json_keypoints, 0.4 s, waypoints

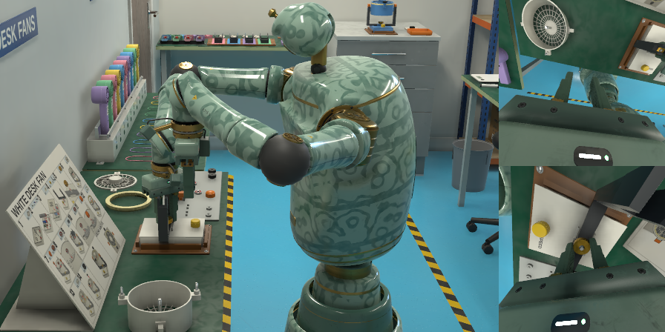R 480 -38 57, 0 0 -100, 90 45 0, 29. L 445 240 242, -1 -1 -100, -16 -99 1, 34. Base. Camera 577 1683 807, -17 -93 -33, -98 17 1
{"right": {"points": [480.2, -38.2, 176.8, 458.4, -48.6, 56.8, 502.2, -26.8, 56.9]}, "left": {"points": [446.2, 241.1, 362.2, 441.1, 213.5, 242.5, 449.7, 266.6, 241.9]}, "base": [0.0, 0.0, 0.000]}

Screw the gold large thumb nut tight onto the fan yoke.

{"right": {"points": [482.0, -37.9, 177.4, 454.7, -50.0, 57.5, 508.9, -27.0, 57.3]}, "left": {"points": [446.6, 240.8, 362.1, 441.4, 213.2, 242.4, 450.1, 266.2, 241.8]}, "base": [0.1, 0.1, 0.000]}
